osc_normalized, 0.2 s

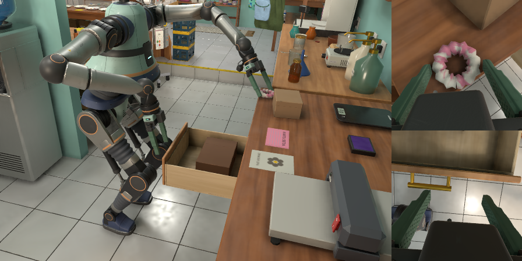R 330 -357 110, 25 1 -97, 1 -100 -1, 80. L 668 49 216, 55 -32 -77, -50 -87 1, 80. Camera 700 -1313 746, -21 85 -49, 96 26 4

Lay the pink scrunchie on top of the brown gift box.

[0.000, 0.000, 0.000, 0.000, 0.000, 0.000, -1.00, 0.000, 0.000, 0.000, 0.000, 0.000, 0.000, -1.00]
